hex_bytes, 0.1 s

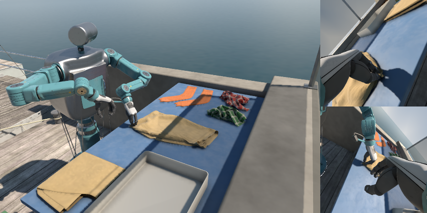R -308 587 1068, 0 100 0, 77 0 64, 38, tips 15 20 124, 21 73 126, 4 73 125. L -189 735 1201, 6 99 -9, -57 11 82, 0, tips 14 -36 125, 21 -47 125, 5 -48 125. Base. Camera 752, -1 46 89, 100 3 0

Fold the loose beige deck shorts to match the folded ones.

8008008008008008009B98008008008008008008008008007F48007E3800800800FFF800800800800800800800800800800800800
